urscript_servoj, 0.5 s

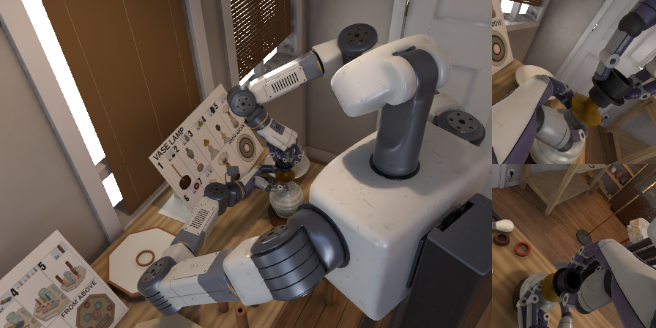R joints 100 17 -109 89 121 -106 -146, 449 -97 250, 0 -1 -100, -82 -58 0, 34, tips 14 22 124, 24 71 125, 6 71 126, -10 40 66, -22 39 60. L joints 47 28 -75 86 132 -35 -7, 453 -94 158, -60 -74 -31, -77 63 0, 36, tips 15 -21 124, 24 -69 125, 6 -73 126, -10 -43 56, -22 -42 51. Torso joints 771. Base. Camera -247 485 1066, 62 -40 -67, -61 -79 -9
servoj([1.7521, 0.2945, -1.8944, 1.5563, 2.1048, -1.8523, -2.5443]) # right
rq_move(164) # right
set_thumb([0.014, 0.022, 0.124]) # right
set_index([0.024, 0.071, 0.125]) # right
set_middle([0.006, 0.071, 0.126]) # right
set_ring([-0.010, 0.040, 0.066]) # right
set_little([-0.022, 0.039, 0.060]) # right
servoj([0.8273, 0.4935, -1.3044, 1.4993, 2.2979, -0.6116, -0.1171]) # left
rq_move(160) # left
set_thumb([0.015, -0.021, 0.124]) # left
set_index([0.024, -0.069, 0.125]) # left
set_middle([0.006, -0.073, 0.126]) # left
set_ring([-0.010, -0.043, 0.056]) # left
set_little([-0.022, -0.042, 0.051]) # left
set_torso([0.771])
set_base([0.000, 0.000, 0.0000])

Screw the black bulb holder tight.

servoj([1.7404, 0.5311, -1.8896, 1.5957, 2.3493, -1.4586, -1.8164]) # right
rq_move(214) # right
set_thumb([0.018, 0.053, 0.114]) # right
set_index([0.022, 0.055, 0.121]) # right
set_middle([0.006, 0.056, 0.120]) # right
set_ring([-0.010, 0.040, 0.060]) # right
set_little([-0.020, 0.039, 0.054]) # right
servoj([0.8296, 0.4946, -1.3074, 1.5012, 2.2968, -0.6100, -0.1115]) # left
rq_move(200) # left
set_thumb([0.019, -0.047, 0.117]) # left
set_index([0.022, -0.057, 0.122]) # left
set_middle([0.005, -0.060, 0.122]) # left
set_little([-0.021, -0.041, 0.051]) # left
set_base([0.000, 0.000, 0.0001])
